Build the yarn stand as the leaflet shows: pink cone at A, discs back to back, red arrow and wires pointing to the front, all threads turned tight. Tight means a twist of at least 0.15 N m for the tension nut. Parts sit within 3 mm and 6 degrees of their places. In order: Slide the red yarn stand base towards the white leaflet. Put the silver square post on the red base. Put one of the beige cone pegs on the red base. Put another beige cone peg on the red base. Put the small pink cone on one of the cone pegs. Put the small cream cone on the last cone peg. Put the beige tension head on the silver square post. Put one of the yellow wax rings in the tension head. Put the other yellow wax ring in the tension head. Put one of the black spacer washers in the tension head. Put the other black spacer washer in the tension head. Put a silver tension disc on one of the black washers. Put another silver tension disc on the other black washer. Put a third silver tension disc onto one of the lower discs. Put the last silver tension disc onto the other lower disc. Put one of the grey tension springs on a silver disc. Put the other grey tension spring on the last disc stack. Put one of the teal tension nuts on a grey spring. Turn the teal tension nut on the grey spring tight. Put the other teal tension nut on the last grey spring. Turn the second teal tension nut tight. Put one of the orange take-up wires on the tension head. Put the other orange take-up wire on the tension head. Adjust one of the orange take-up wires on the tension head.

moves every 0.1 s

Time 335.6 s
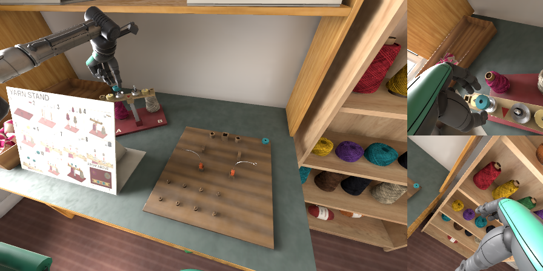C544 R606521281500600499522501598096t515488623i521606624m504606625r487607622l472604602e625531201 L415572394500600500581500442035t515478624i523428625m506426625r490460565l479461559e406531299 E512539

L500510499t500502500i500499500m501500500r500500501l500500501
L500510500t500498500i500503500m500502500
Lt500494500i500507500m500507500
L500502500t500489500i500511500m500511500
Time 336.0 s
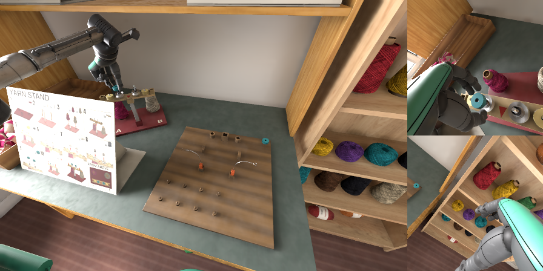C544 R606521281500600499522501598096t515488623i521606624m504606625r487607622l472604602e625531201 L415576394500600499581500441031t515476624i524430625m506429625r490460566l479461560e405533299 E512539

Lt500497500i500501500m500501500l500500499
Lt501488497i499505499m500505498r500500498l500500498
Lt502476491i498510496m499510495r500500497l501500497
Lt503470488i498515495m499515494
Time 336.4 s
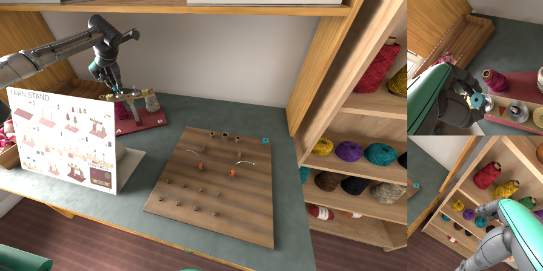C544 R606521281500600499522501598096t515488623i521606624m504606625r487607622l472604602e625531201 L415576394500600499581500441021t516470624i524434625m506433625r490460565l479461558e405533299 E512539

Lt503472489i498515495r500500497l501499497
Lt503472489i498516495m500515494r500500497
Ll500500498
Li498515495r500500497l500500498
Ll500500498
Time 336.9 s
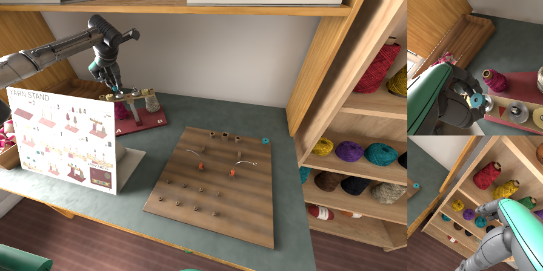C544 R606521281500600499522501598096t515488623i521606624m504606625r487607622l472604602e625531201 L415576394500600499581500441019t516469624i524436625m506434624r491460560l479460554e405533299 E512539

L500499500500502500500
L500499500500505500500r499499497l500499498
L500499499500509500500
L500499499500513500500t501478492i498510497m500511496l500499498
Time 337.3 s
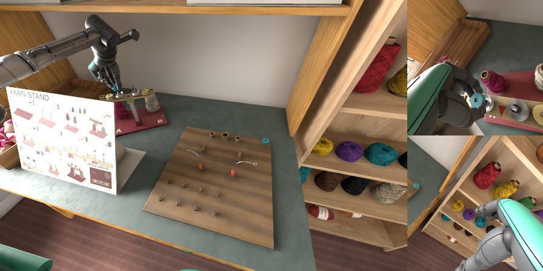C544 R606521281500600499522501598096t515488623i521606624m504606625r487607622l472604602e625531201 L415576394500600499576500435019t516469624i524436625m506435624r490459557l479459552e404533298 E512539

L500499499500517500500t500480493i498509497m500510497r500499499
L499499500501520500500l500499499
L500500500501521500500t499477491i498512496m500511496r500498499
L500500499500521500500t498474490i498514496m500512495
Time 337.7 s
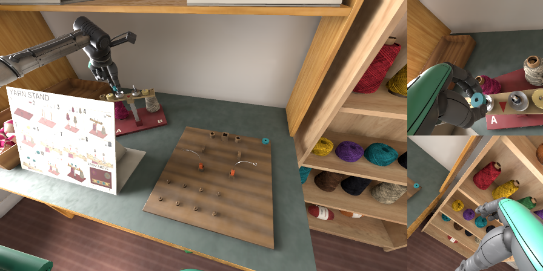C544 R606521281500600499522501598096t515488623i521606624m504606625r487607622l472604602e625531201 L415576394499600500556500417019t519469624i524435625m506435625r490458556l478458551e398534294 E512539

L500499499500519500500t497471488i498515495m499513494
L500499500500514500500t497472488
L500499500500509500500t496472488
L500499499500507499500
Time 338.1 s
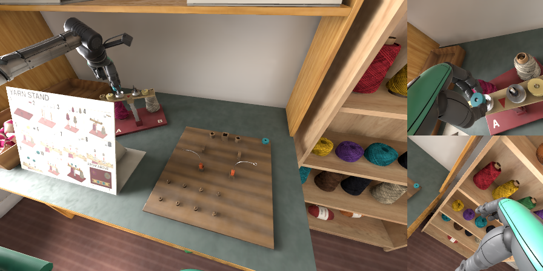C544 R606521281500600499522501598096t515488623i521606624m504606625r487607622l472604602e625531201 L415576394499600500541500409017t519468624i524436625m505435625r490457556l478458551e395535291 E512539

L500499499500508499500
L500499499500508500500e496497496
L500499500500508500500t494473489m501514494
L500499500500507500500
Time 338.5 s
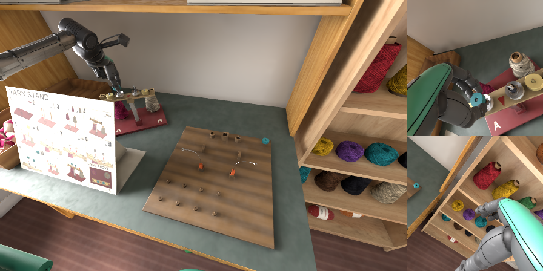C544 R606521281500600499522501598096t515488623i521606624m504606625r487607622l472604602e625530200 L415576394499600500531500405018t519468624i524436625m505435625r490457556l478458551e394534290 E512539

L500499500500507500500
L500499499500508500500
L500499499500508500500t493473488m501513494
L500499499500508500500
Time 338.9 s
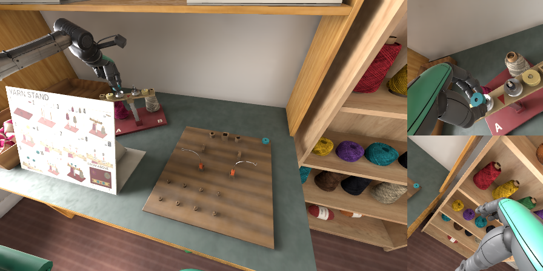C544 R606521281500600499522501598096t515488623i521606624m504606625r487607622l472604602e625530200 L415576394499600500522500402018t519468624i524436625m505435625r490457556l478458551e393534289 E512539

L500499500500508500500
L500499500500508500500
L500499500500508499500
L500500500500508500500
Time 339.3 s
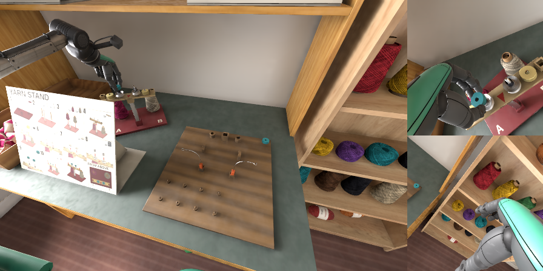C544 R606521281500600499522501598096t515488623i521606624m504606625r487607622l472604602e625530200 L415576394500600500512500401018t516469624i524435625m506436624r490457556l478458551e393535289 E512539

L500500500500499500500
hold
hold
hold
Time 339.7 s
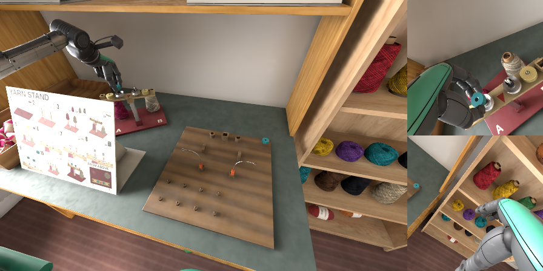C544 R606521281500600499522501598096t515488623i521606624m504606625r487607622l472604602e625530200 L415576394499600500514500401018t515469624i524435625m506435624r490457556l478458551e393535289 E512539

hold
L500499500500499500500
L501499500500497500500
L501499500500493500500
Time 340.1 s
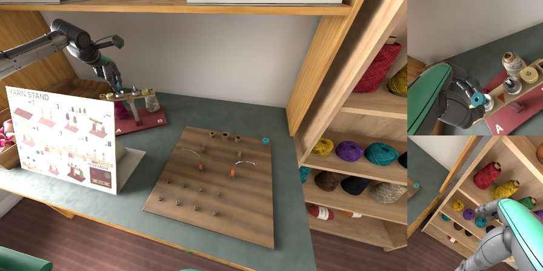C544 R606521281500600499522501598096t515488623i521606624m504606625r487607622l472604602e625530200 L415576394499600500518500402018t514469624i524435625m506435624r490457556l478458551e393535289 E512539

L501499500500489500500
L500499500500487500500
L500499499500487500500
L500499499500490500500
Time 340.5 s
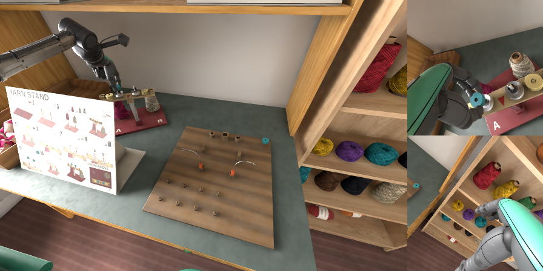C544 R606521281500600499522501598096t515488623i521606624m504606625r487607622l472604602e625530200 L415576394500600500535500406018t511468623i525436625m506434625r490457556l478458551e394535290 E512539

L500499500500493501500t501480492i498511496m500511496
Lt501493498i499504499m500504499
L500499500500499500500t501500500i500499500m499500500
Lt501501500i500498500m500499500
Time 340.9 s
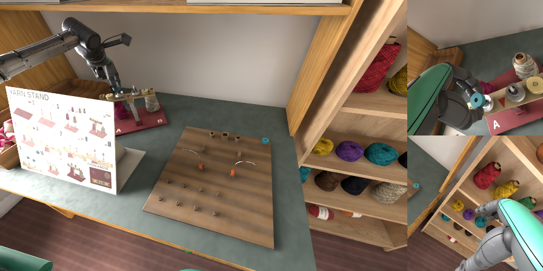C544 R606521281500600499522501598096t515488623i521606624m504606625r487607622l472604602e625530200 L415576394499600500539500408021t511471624i525435625m506433625r490457556l478458551e395534291 E512539

Lt501501500i500497500m500498500
Lt500501500i500497500m501498500
Lt501506500i500494500m500494500r500501501l500501501
Lt502508500i499494500m500494500r500501502
Lm500496500r500502506l501502505
